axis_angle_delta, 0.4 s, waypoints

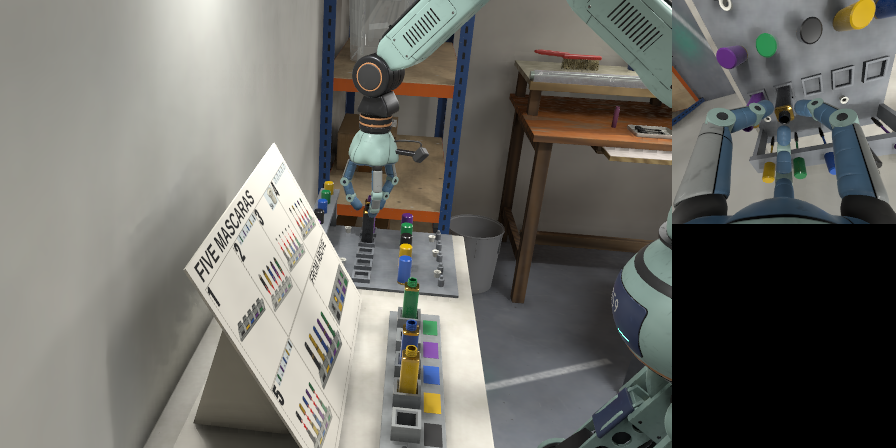R 499 -190 83, 0 -1 -100, 70 71 -1, 30, tips 0 -22 147, 19 11 147, -21 12 147. Base. Camera 430 977 559, 10 -91 -41, -99 -13 4

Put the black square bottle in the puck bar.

position: 0.1 0.0 -1.2; rotation: -0.26 -0.96 0.01 0.1; gripper: 0.7; thumb: 0.0 0.7 0.0; index: -0.7 -0.4 0.0; middle: 0.7 -0.4 0.0
base: 0.0 0.0 0.0
